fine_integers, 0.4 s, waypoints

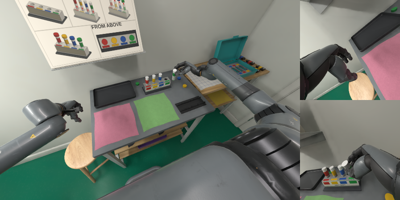R 614 -423 973, 32 79 -52, 94 -24 23, 15, tips 16 31 123, 25 63 124, 6 61 124, -14 42 57. L 533 218 921, 0 0 -100, -100 -1 0, 48, tips 17 -15 124, 26 -79 125, 6 -79 124, -13 -40 67. Base. Head -22 51. Camera 121 -29 1410, 58 -24 -78, -37 -93 0
61385,-42257,97291,-18074,-16057,-12204,1497,1611,3083,12300,2498,6317,12446,560,6142,12401,-1351,4248,5702,53288,21841,92069,22293,-22115,-51,4771,1700,-1471,12353,2647,-7896,12470,560,-7888,12442,-1309,-4016,6704,0,0,0,-3839,8919

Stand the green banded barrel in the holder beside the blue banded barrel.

66790,-41069,98589,-19350,-11082,-12969,15,2047,6093,11034,2398,4725,11851,560,4785,11773,-1330,4171,5753,53291,21854,92054,22289,-22112,-49,4846,1708,-1392,12350,2644,-7870,12471,560,-7842,12439,-1311,-4016,6715,-1,0,1,-3837,8918
